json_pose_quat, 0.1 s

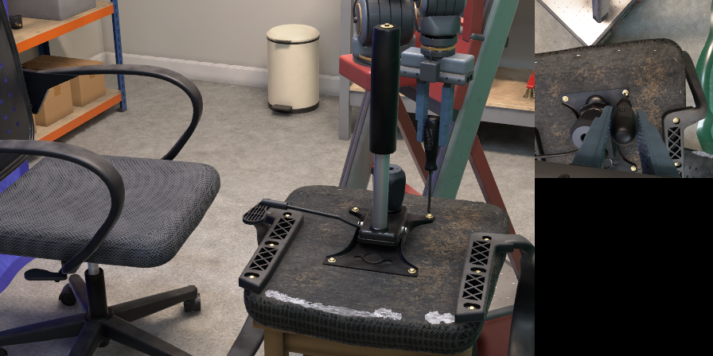R 254 475 807, 1 1 -100, -59 81 0, 33. Camera 1140 1846 1443, -34 -85 -41, -93 38 -2
{"arm": {"position": [0.254, 0.475, 0.807], "rotation": [0.004, -0.311, 0.951, 0.003], "gripper": 0.033}}

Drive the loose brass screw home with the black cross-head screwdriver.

{"arm": {"position": [0.255, 0.476, 0.808], "rotation": [0.005, -0.537, 0.844, 0.004], "gripper": 0.023}}
